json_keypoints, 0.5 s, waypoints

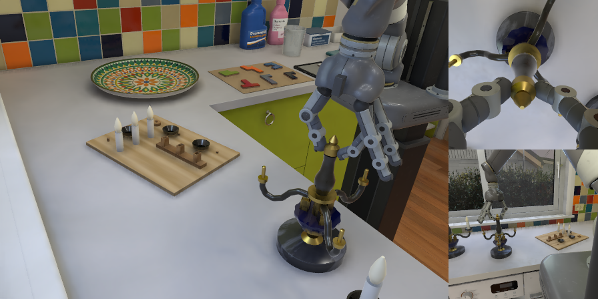R 533 361 258, 2 -2 -100, -49 87 -2, 21, tips 0 -24 175, 30 109 170, 0 21 177, -30 107 171. Camera 1015 836 609, -40 -76 -50, -90 44 5
{"arm": {"points": [531.5, 362.7, 377.8, 543.6, 342.7, 258.3, 523.3, 378.4, 257.4], "thumb": [0.0, -23.5, 175.3], "index": [30.3, 108.6, 169.9], "middle": [0.0, 20.9, 177.3], "ring": [-30.3, 107.2, 170.8]}}

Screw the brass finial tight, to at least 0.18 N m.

{"arm": {"points": [534.5, 362.7, 378.3, 526.7, 348.8, 258.6, 540.1, 371.2, 258.0], "thumb": [0.0, -14.9, 172.3], "index": [30.3, 108.4, 170.4], "middle": [0.0, 7.1, 172.3], "ring": [-30.3, 108.3, 170.0]}}
